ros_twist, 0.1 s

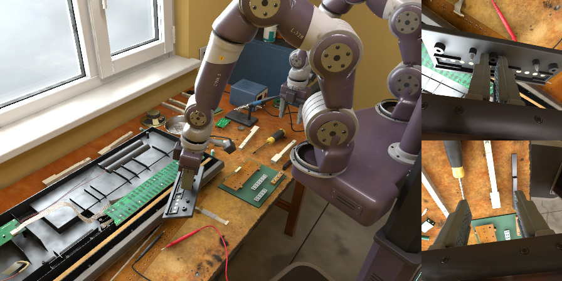R 381 -121 922, -1 0 -100, -96 -27 1, 60. L 284 407 948, 10 9 -99, -69 72 0, 11. Base. Camera -272 793 1553, 63 -52 -57, -62 -79 4

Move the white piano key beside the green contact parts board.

right_twist: {linear: {x: 0.010, y: -0.007, z: -0.164}, angular: {x: -0.03, y: 0.01, z: -0.08}}
right_gripper: {position: 0.060}
left_twist: {linear: {x: 0.000, y: 0.000, z: 0.000}, angular: {x: 0.00, y: 0.00, z: 0.00}}
left_gripper: {position: 0.000}
cmd_vel: {linear: {x: 0.000, y: 0.000}, angular: {z: 0.00}}
